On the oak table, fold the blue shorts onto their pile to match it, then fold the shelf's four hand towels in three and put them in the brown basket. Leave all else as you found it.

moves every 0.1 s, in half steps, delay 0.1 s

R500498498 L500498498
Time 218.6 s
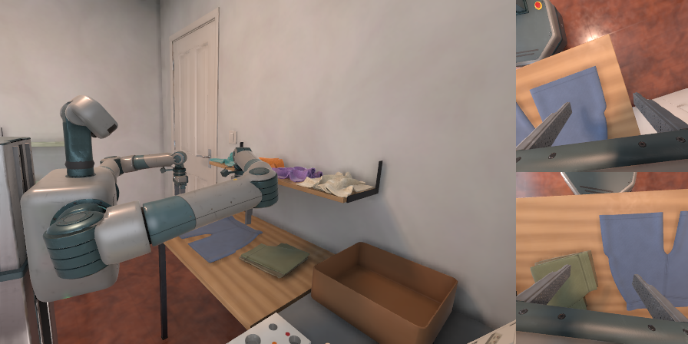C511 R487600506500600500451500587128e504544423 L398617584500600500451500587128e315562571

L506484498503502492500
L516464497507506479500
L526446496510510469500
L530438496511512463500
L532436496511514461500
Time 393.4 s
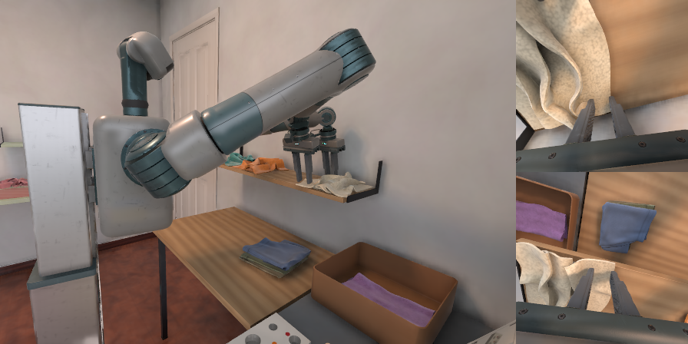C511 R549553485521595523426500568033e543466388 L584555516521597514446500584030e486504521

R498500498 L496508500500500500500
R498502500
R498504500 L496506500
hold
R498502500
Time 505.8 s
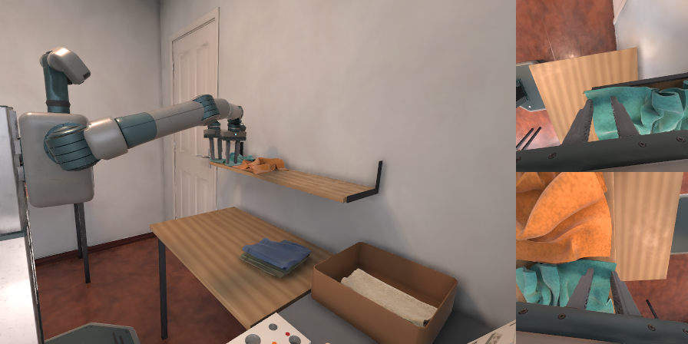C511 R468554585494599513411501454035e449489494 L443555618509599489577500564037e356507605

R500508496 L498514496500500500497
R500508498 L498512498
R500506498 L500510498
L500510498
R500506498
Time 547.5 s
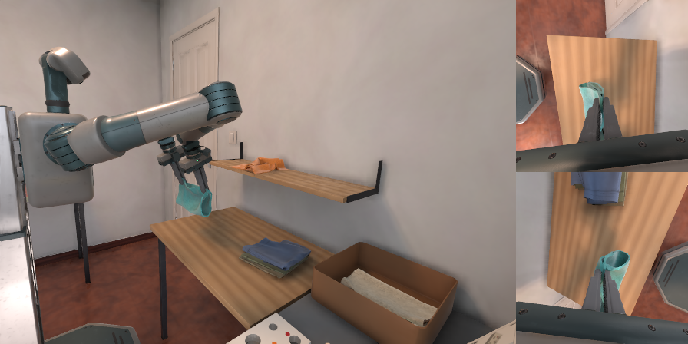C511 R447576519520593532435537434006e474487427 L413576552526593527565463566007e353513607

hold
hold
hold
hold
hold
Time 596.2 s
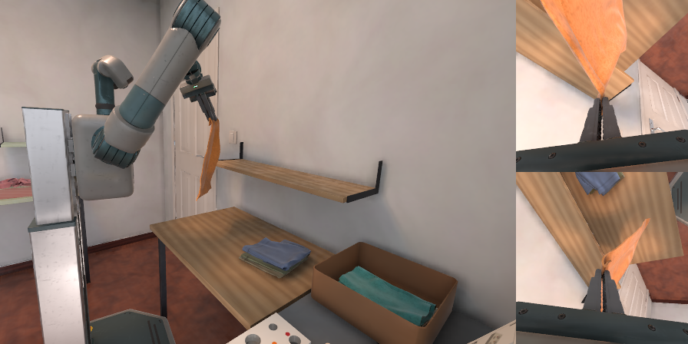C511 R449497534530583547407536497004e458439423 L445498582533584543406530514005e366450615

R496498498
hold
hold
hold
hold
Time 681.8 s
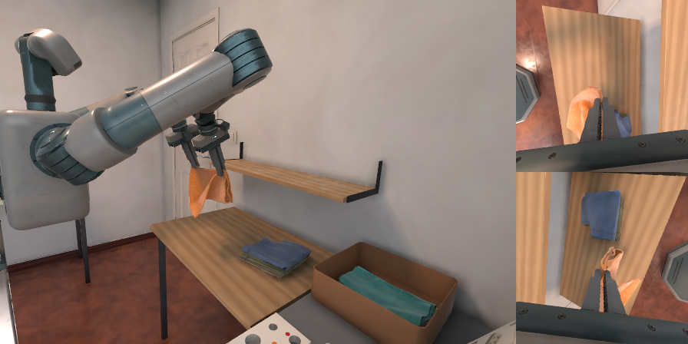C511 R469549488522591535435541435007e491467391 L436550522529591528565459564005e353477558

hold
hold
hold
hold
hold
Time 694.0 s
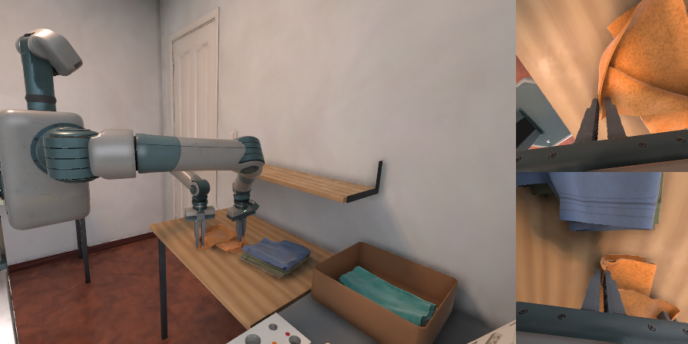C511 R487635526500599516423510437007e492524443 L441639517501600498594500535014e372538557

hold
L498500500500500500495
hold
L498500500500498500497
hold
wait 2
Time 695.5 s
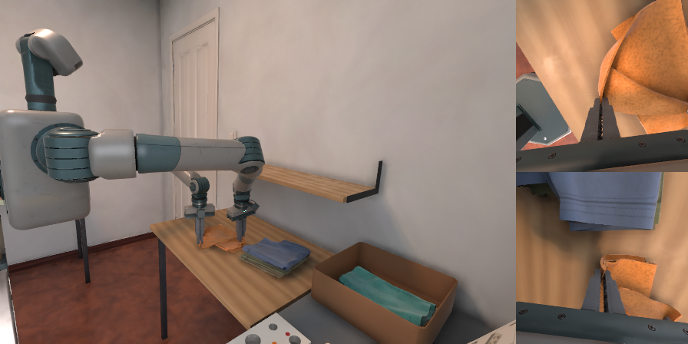C511 R487635526500599516423510437007e492524443 L440636518501600498591500541003e371537558

L489446513500468502500
L489454515500468502500
L489458521500464500500
L490462527500460500500
L490466533500458500500e481480513
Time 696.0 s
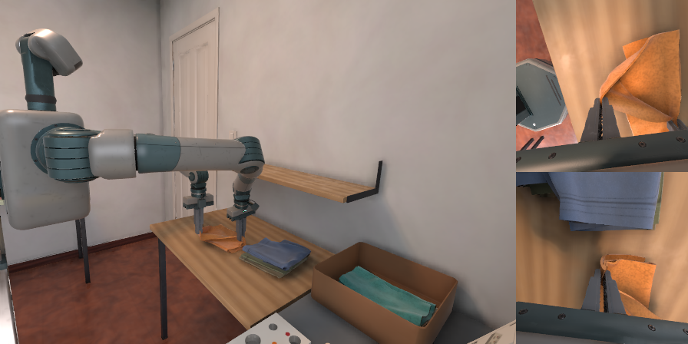C511 R487635526500599516423510437007e492524443 L439625521501600499579500562003e368531561

L493470537500456500500e485478511
L495472540500456502500e483482511
L495476544500456502500
L497482544500456502500
L499488544502456500500
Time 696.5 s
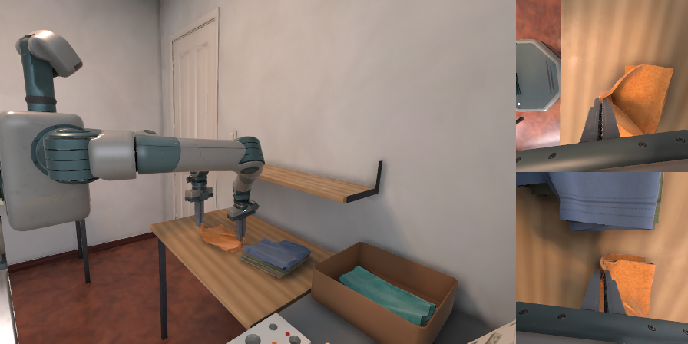C511 R487635526500599516423510437007e492524442 L438620529501600499555501583003e364526564

L501492542502456500500
L503496542502458498500
L507496540500458498500
L509498541500456498500
L511498543500456498500
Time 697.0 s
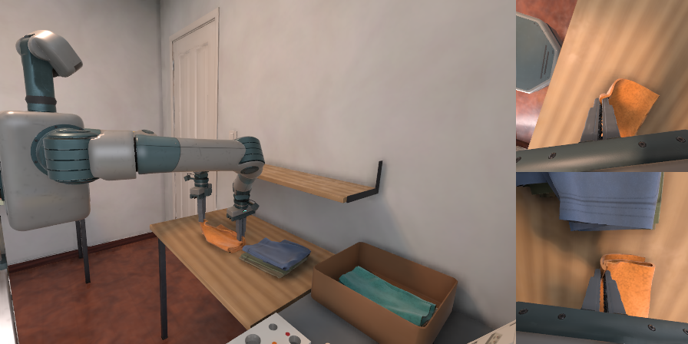C511 R487635526500599516423510437007e492524442 L439619538502600499527500596003e361526566

L513498543500456498500e504502498
L515498543500456498500
L517498541502460500500
L512500529502472500500
hold
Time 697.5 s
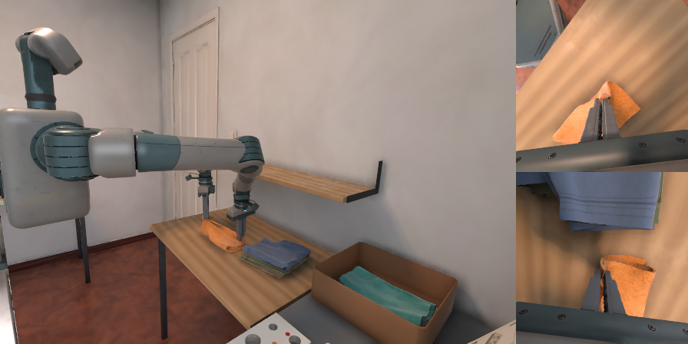C511 R487635526500599516423510437007e492523443 L442619547503600500496500600003e360527566

hold
hold
hold
hold
L505504512500488498500
L510510523502476496500
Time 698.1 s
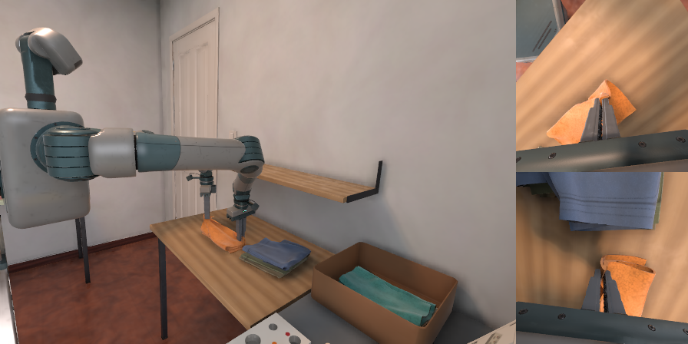C511 R487635526500599516423510437007e492523443 L443619549503600501492500600003e361527566

L512516531502468494500
L514518531503466492500
L514520533503466492500
L514522531503466492500
L514522529504466494500
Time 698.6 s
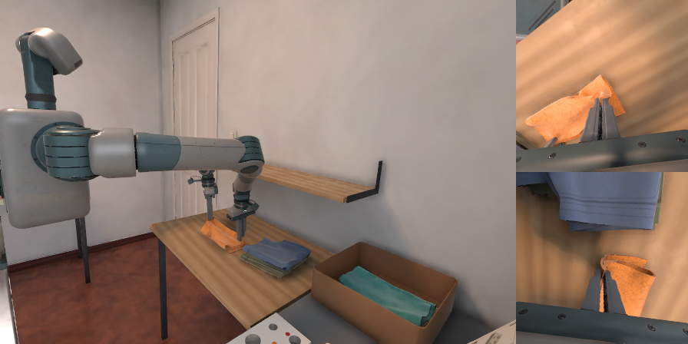C511 R487635526500599516423510437007e492523443 L446623555507600503470500595003e361530565

L516524529504470494500
L516524525504474494500e515518491
L516526525502476494500e515518491
L516526523502478496500
L518526523502478496500
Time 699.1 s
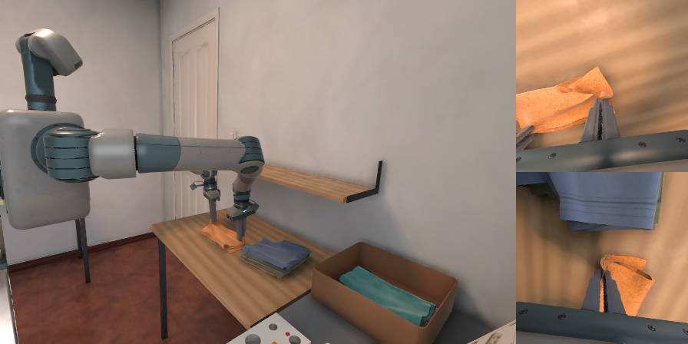C511 R487635526500599516423510437007e492524443 L450628561510599506451500587003e362533564

L518528521504478496500
L518530521504480496500
L517530519504482496500
L515530517502484496500
L511520511
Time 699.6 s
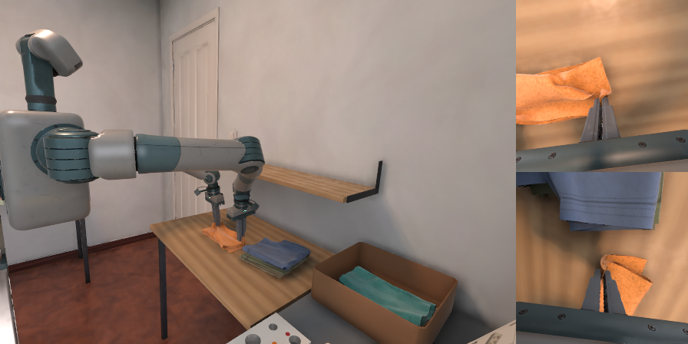C511 R487635526500599516423510437007e492524443 L454635566512599509439500579003e366538562

L504508506
hold
hold
L494500498502500500515
L492500499502500500523
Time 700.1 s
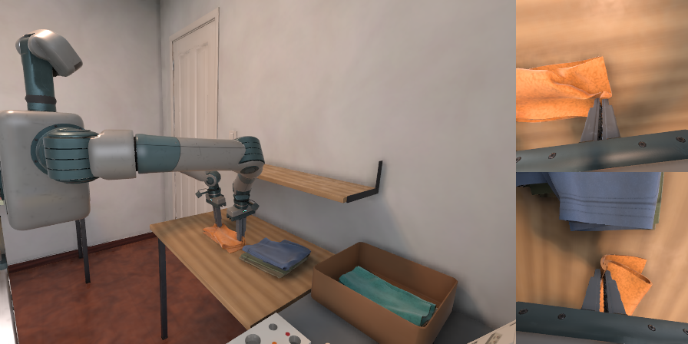C511 R487635526500599516423510437007e492524443 L455637567512599510436500577005e367540561

L492496499502502500500
L492490499500504500508
L494482498500506500500
L494478498500508500500
L496478500502516500500
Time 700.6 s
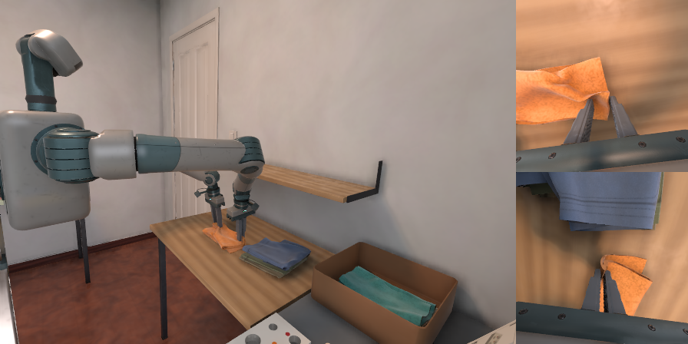C511 R487635526500599516423510437007e492524443 L454636567513599510438500579034e365539562

L498480500502524500500
L500482498504534502500
L500482496504540502500e504488500
L502482494506544502500
L502482494506544500500
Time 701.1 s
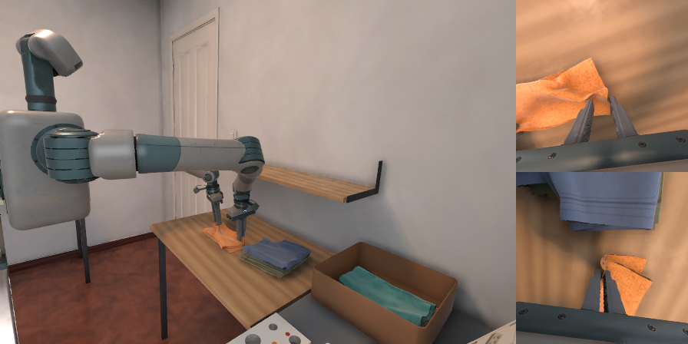C511 R487635526500599516423510437007e492524443 L454632567514599510456497590034e364537563

L502484494506544500500
L504482494506544500500
L504484494506544500500
L504486494504544502500
L502490494504544502500
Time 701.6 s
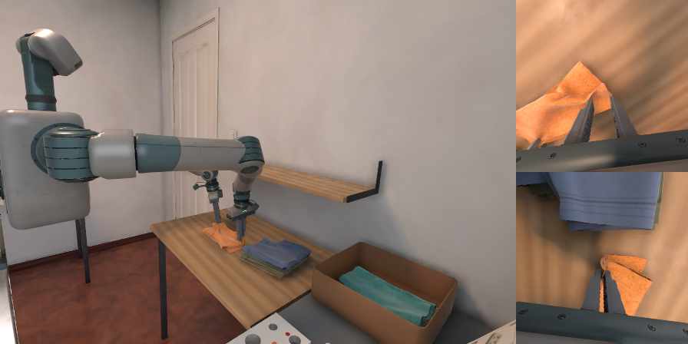C511 R487635526500599516423510437007e492524443 L455629566517598509487493599034e363535564

L502494494504542500500
L502496494504542498500e502500500
L504498494504544498500
L506496494504544496500
L506498494504544496500
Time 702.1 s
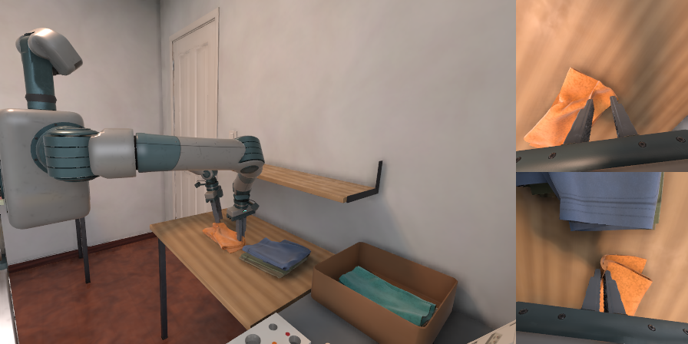C511 R487635526500599516423510437007e492523443 L456628565520598506519490598034e362534564

L506498494504544496500
L506498494504544496500
L506500494504544496500
L506502496502544496500
L508504495502544498500
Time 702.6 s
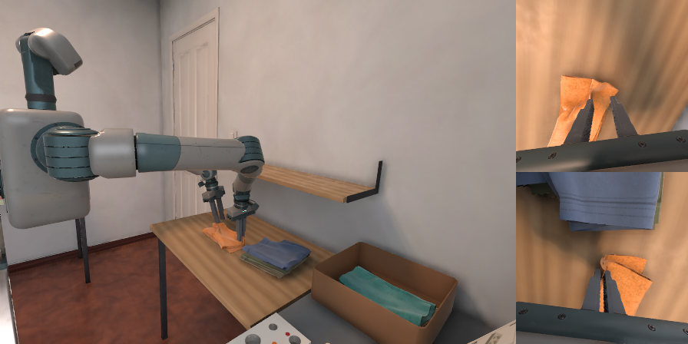C511 R487635526500599516423510437007e492523443 L458628564524597501549487586034e360535565

L508504495502544498500
L508504493504544496500e510514493
L506504496504540496500e508512495
L504504496502528496500
hold
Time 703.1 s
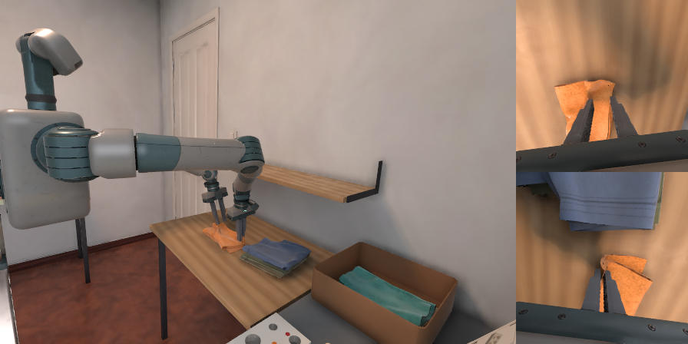C511 R487635526500599516423510437007e492523443 L459630563525597495573485566034e361538564

hold
L500496498500502500500
hold
hold
L498498498
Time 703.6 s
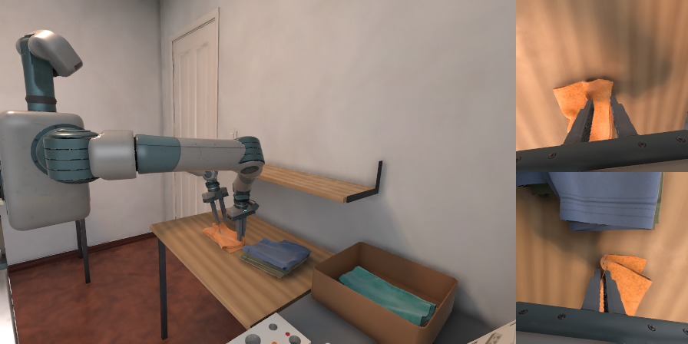C511 R487635526500599516423510437007e492524442 L460630563525597494576484563034e361538564

hold
L500498496
L516496479502500498500
L537494461
L552494446504500498500
L556496444504500498500
L554498442e555502462
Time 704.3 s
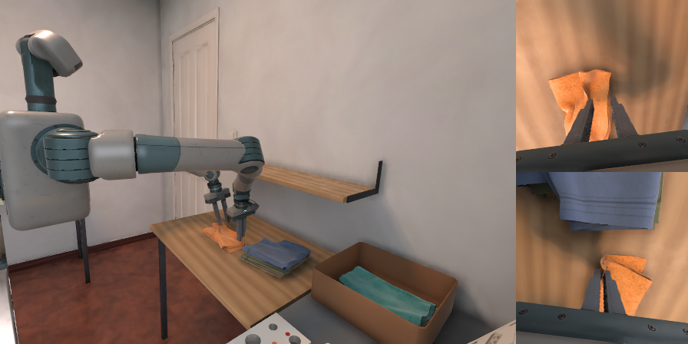C511 R487635526500599516423510437007e492524442 L465629558526596495576483563034e365539562

L552500444502500498500
L552504444
L550510446500500500500
L539518459498500502500
L526524474496500502500
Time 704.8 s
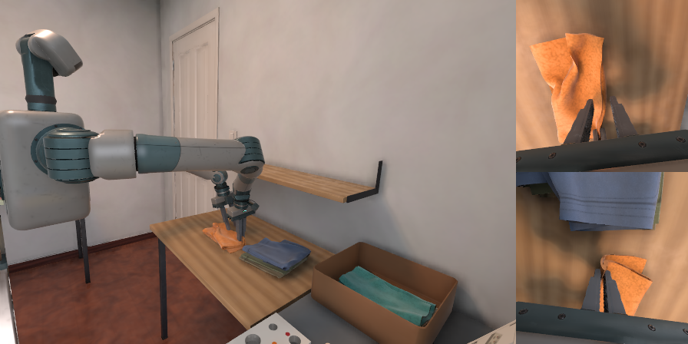C511 R487635526500599516423510437007e492524443 L476630546527596496576482563034e376540554

L513530487496500504500
L504532496496500504497
L498528498496500506500
L494520498496500506493
L490510497496500506500
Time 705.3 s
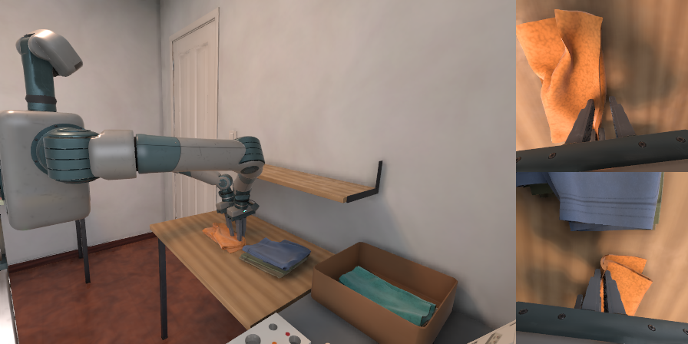C511 R487635526500599516423510437007e492524443 L480637543523597493576486563031e382545547

L484506495498500506496
L482504495
L480502497500500504497
L480502505500498504500
L479502512500498504500
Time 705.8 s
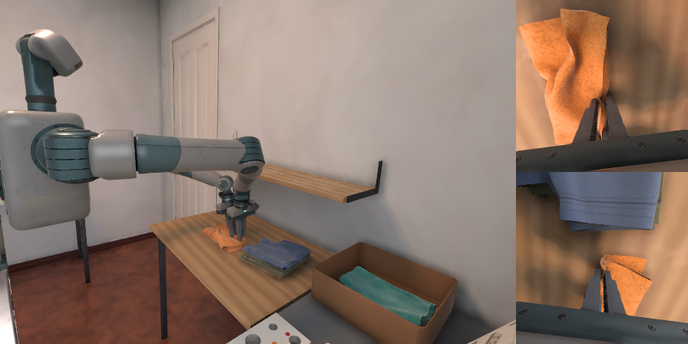C511 R487635526500599516423510437007e492524443 L478638542519598491577490563017e383546546

L477502516500500504500e498496502
L475502520502500506500e500496500
L476500522
L476502524
L476500524502500504500
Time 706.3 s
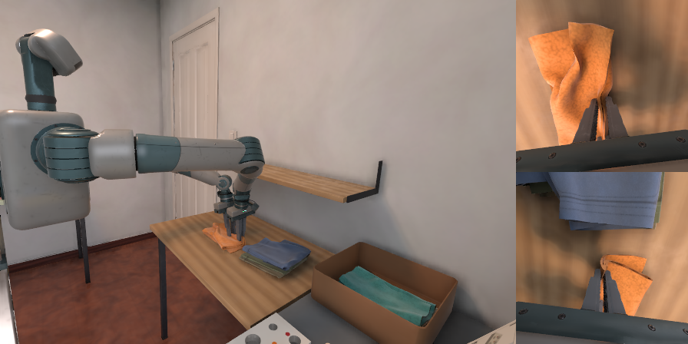C511 R487635526500599516423510437007e492524443 L474638545517598492577492564017e382545548

L478500524504500504500
L478500522
L478502522504500504500
L477502520
L479500520504500504500
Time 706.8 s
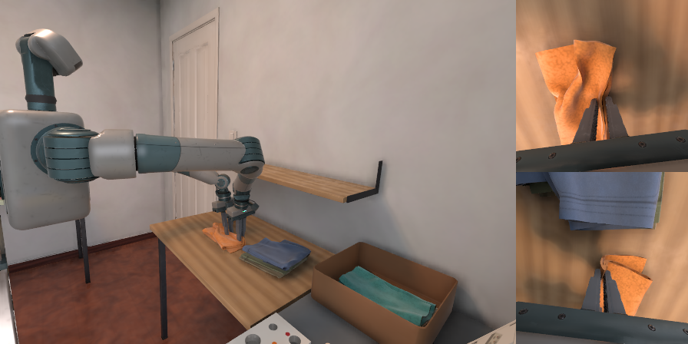C511 R487635526500599516423510437007e492524443 L471638549515599493577493563017e379545550

L480500522
L479500520
L483500515502498502500
hold
hold
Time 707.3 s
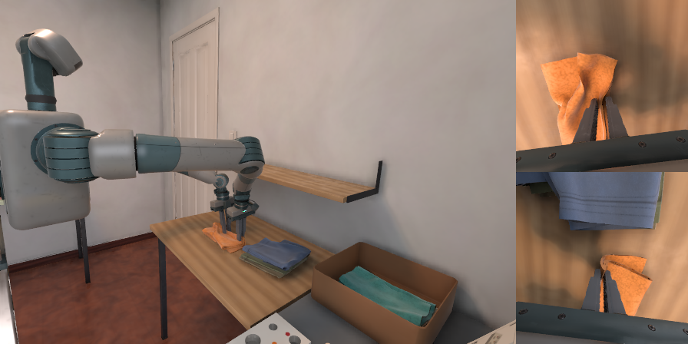C511 R487635526500599516423510437007e492524443 L468638552514599495577493564017e377544552

hold
L500502500500502504505
L506502498500502506509
L512502493
L513502489500500502493
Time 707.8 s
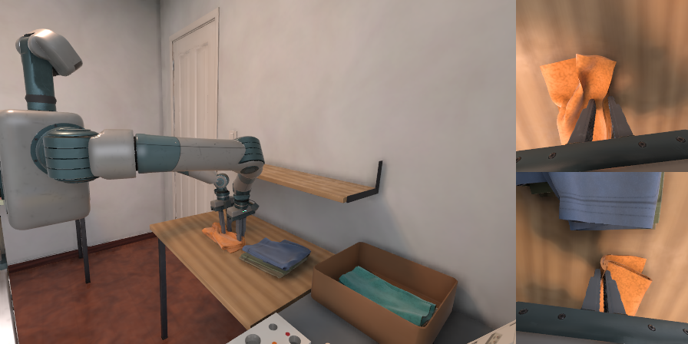C511 R487635526500599516423510437007e492524443 L468639553512599495577494563026e378544551

L511502489
L505502490
L499502492500500500493
L497502492
L496502494500500500496
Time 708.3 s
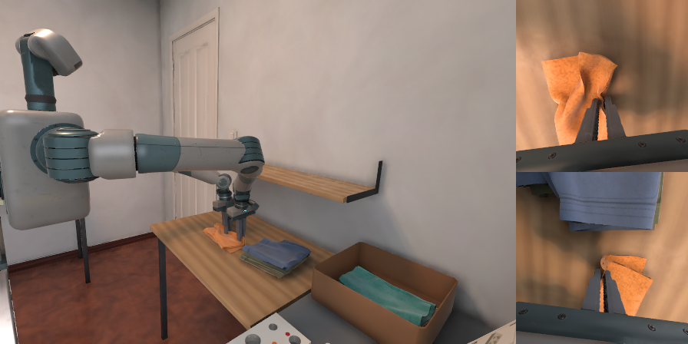C511 R487635526500599516423510437007e492524443 L470639551511599495577495563013e381545548

hold
hold
L498502496500500500497
hold
L498502496500500500497
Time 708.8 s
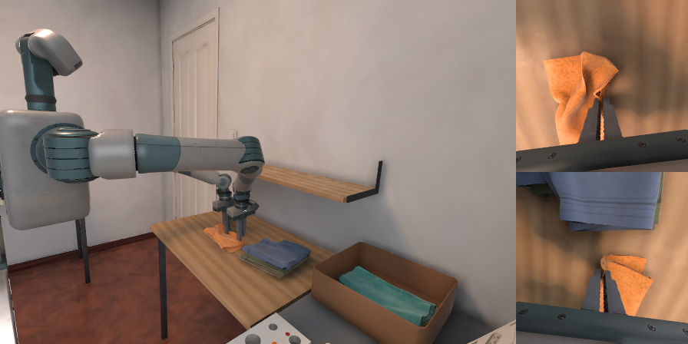C511 R487635526500599516423510437007e492524443 L470639551511599495577495564007e381545549

hold
hold
L498502498500500500504
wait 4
R498494498500500500500 L494496496498500498500
R496492496 L492490495
R496488496500498502500 L487484493
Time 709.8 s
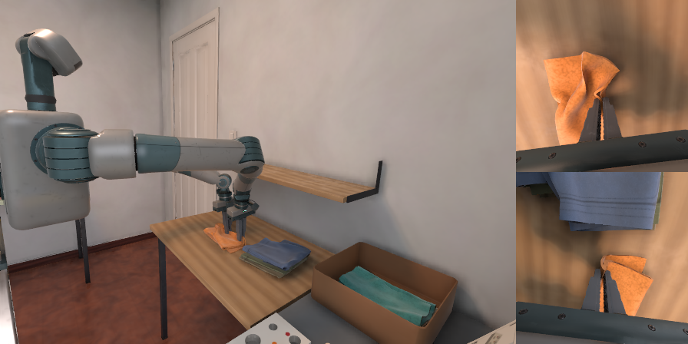C511 R487635526500599516423510437007e492524443 L470639551511599495577495564006e381545549

R494488494498498502500 L487482493498502498500e491488511
R492486495 L485480491
R491488493498500502500 L485480493496500500500
R491488493498500502500 L485480493
R491488493498500502500 L485480493
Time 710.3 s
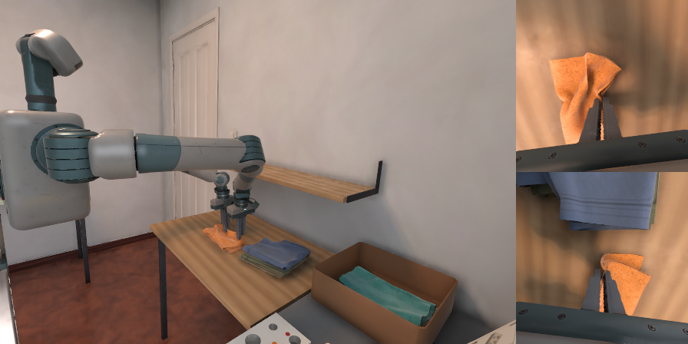C511 R486633525499599515423508436007e493522442 L467636550512599494577495563006e378542552

R489486493496500502500 L485482491
R489486491 L483484491498500502500
R491490493498500502500 L487488493
hold
R498496498
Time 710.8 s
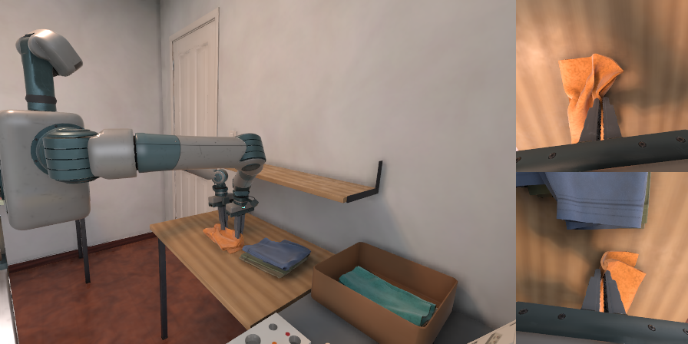C511 R484631524497599513423506436007e493521441 L465632548511599492577496564006e375540555

hold
hold
hold
L490498507502500502500
L485498515502500504500
L481500519
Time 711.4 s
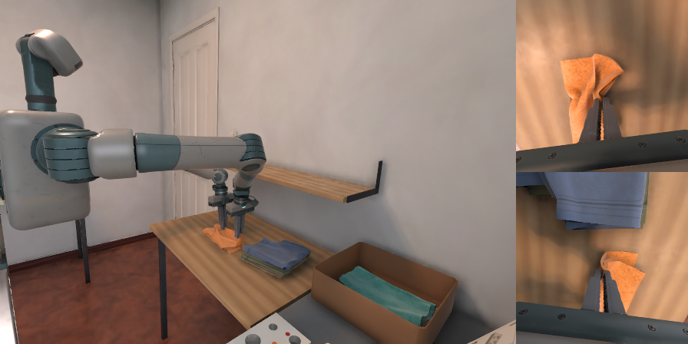C511 R484630524496599513423505436007e493521441 L464632549510599493577497564006e375539555

L485500517502500506510
L489504513502500506503
L494504506502500504506
L498504504502500502500
L500502504502500500505
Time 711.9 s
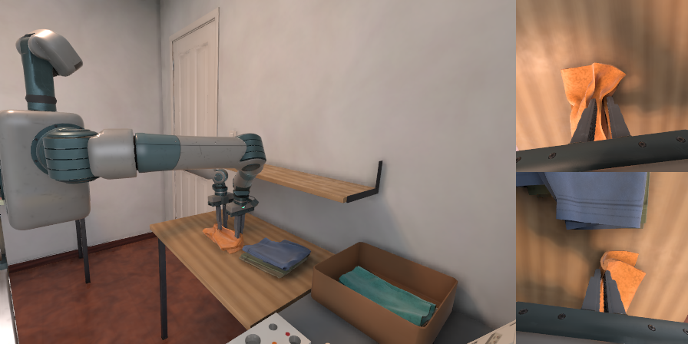C511 R484630524496599513423505436007e493521441 L462633552507600494577498564022e376540554

L500502502
L500504502500500502500
L498506500
L498510500
L498514500498500500500
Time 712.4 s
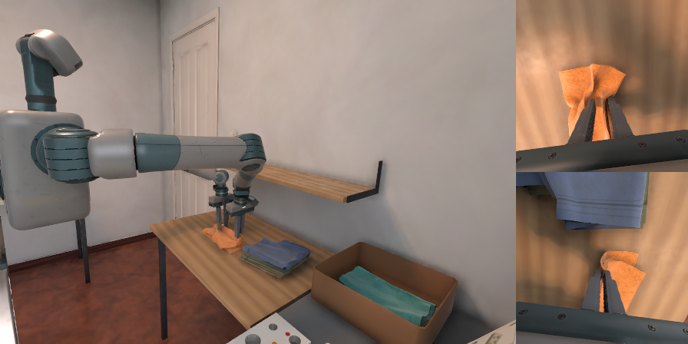C511 R484630524496599513423505436007e493521441 L463634552506600494577499564027e377540553

L498516500
L498512500
L498506500500500500500
hold
L498498498
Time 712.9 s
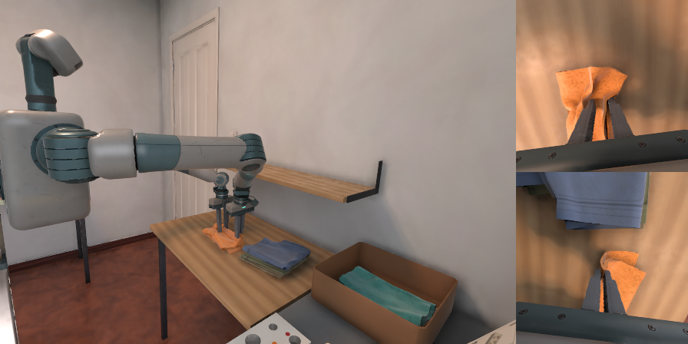C511 R484630524496599513423505436007e493521441 L463637553506600493577500564027e377543552

hold
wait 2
L498498504504512498497
L499496510508526495494
L497496514512534495500e498494502
L497496516512534495500e498492502
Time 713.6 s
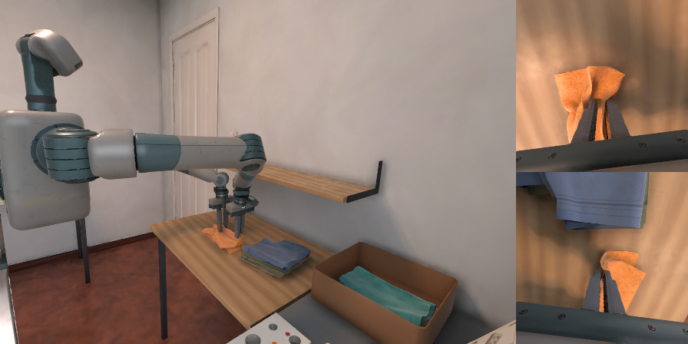C511 R484630524496599513423505436007e493521441 L463637553506600495581498559021e377543553

L497498516512530495500e498494502
L497498516510526497500
L495498518510522497500
L495498518508520497497
L495498516508518497508
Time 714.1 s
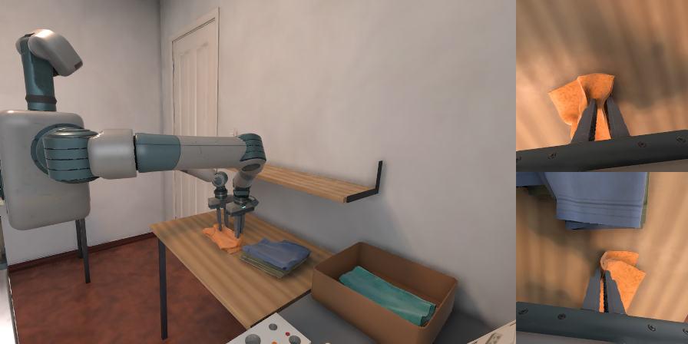C511 R484630524496599513423505436007e493521441 L463637557509600501591492540021e376541554

L495498516508516497500
L495498514
L493498515504502498497
L493498515
L493498515502496498500
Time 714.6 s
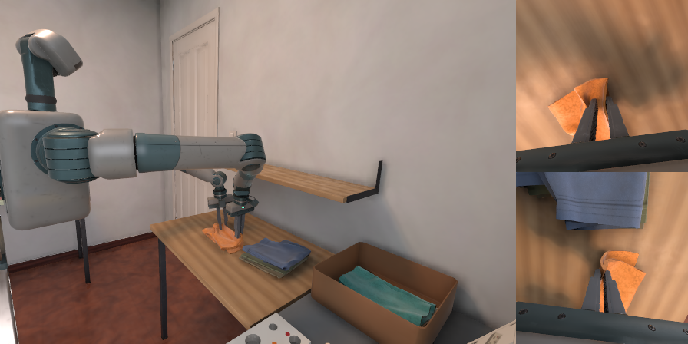C511 R484630524496599513423505436007e493521441 L462637560511599504595489530017e374540555

L493498515
L493498515502496498500
L495498510
L496498506500498500500
hold
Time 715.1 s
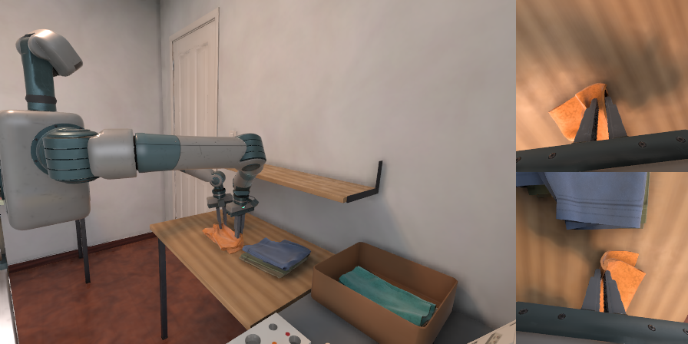C511 R484630524496599513423505436007e493521441 L461637564512599506594487532016e373540556

L498498498
hold
hold
hold
R502504502 L496498498500500498494
R506510506502500498500
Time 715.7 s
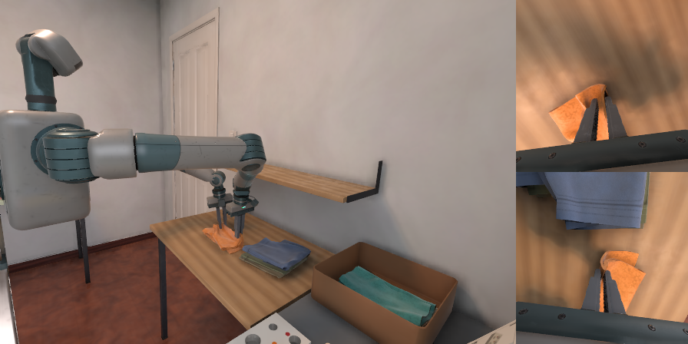C511 R484630524496599513423505436007e493521441 L461637564511599505594487533016e373540556

R509516507504500496500 L496500498500500498497
R509518509506500494500
R509520507 L498500498500500500497
R509520507504500496500
R509518507504500496500
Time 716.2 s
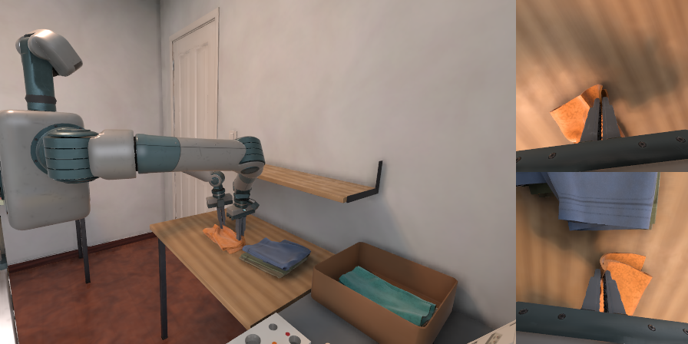C511 R486634526499599515423509436007e493524442 L461637564512599505594487533004e372540557

R509516507504500494510 L498498498500498500504
R508510505504500496507 L496498496498494500500
R504504506502500498509 L494496496496490500500
R502496504502500498500 L492494495494488500500
R500492502502500498506 L490494495492486501500
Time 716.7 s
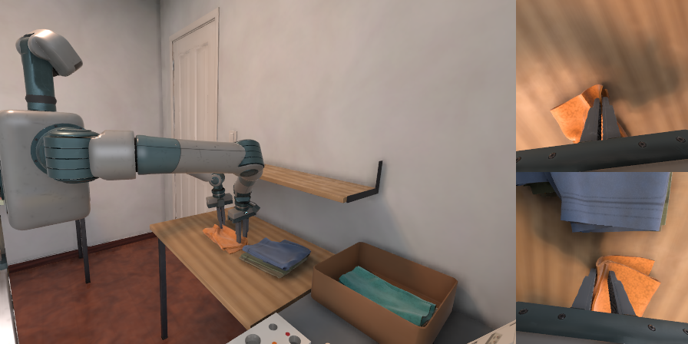C511 R488637527501599517423512437025e492526443 L460637564512599505592487536004e372540557

R498480502504500496500 L485494493490482501500
R498472502504500496505e500480500 L483492491490480501500
R494464502e500474504 L481492491490478499500
R490464505504500498500 L481492491490478499500
R477466516 L481494491490478501500e492498505
